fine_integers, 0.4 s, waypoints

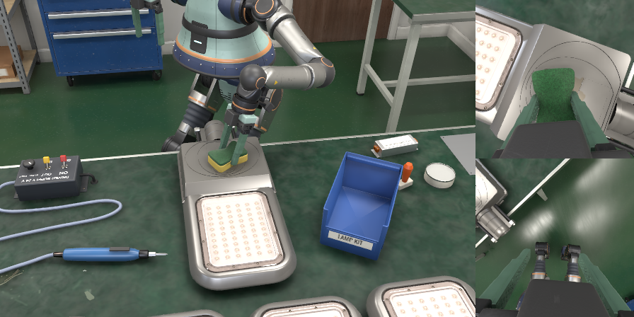R 407 49 302, 0 0 -100, 0 -100 0, 80. L 507 414 96, 33 -11 -94, -30 -95 0, 49. Camera 1334 1061 939, -62 -46 -63, -60 80 0
40748,4884,30188,-31408,-1,-5,8000,50695,41351,9605,30045,-4551,5304,4905

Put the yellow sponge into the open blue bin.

40768,4910,30185,-31413,-1,0,8000,51756,44874,9489,30108,-4549,5284,4700
